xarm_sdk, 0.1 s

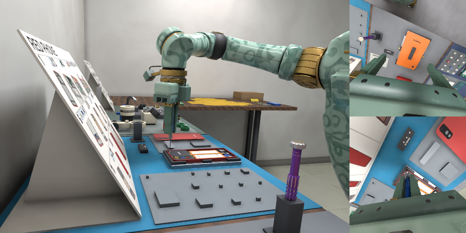R 559 -307 76, 0 -2 -100, -76 -65 1, 13. L 535 224 234, 0 0 -100, 0 100 0, 110. Base. Camera 807 269 221, -40 -90 -18, -91 40 5
right.set_servo_cartesian([558.9, -307.4, 76.0, 179.6, -0.8, -49.1])
right.set_gripper_position(103)
left.set_servo_cartesian([534.7, 223.9, 234.3, 180.0, -0.1, -179.9])
left.set_gripper_position(850)
base.move(0.0, 0.0, 0.0)

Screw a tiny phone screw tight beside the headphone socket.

right.set_servo_cartesian([559.4, -304.1, 73.3, 180.1, 0.1, -78.6])
right.set_gripper_position(2)
left.set_servo_cartesian([535.2, 224.3, 234.0, 180.0, -0.1, -179.9])
base.move(0.1, 0.1, 0.0)
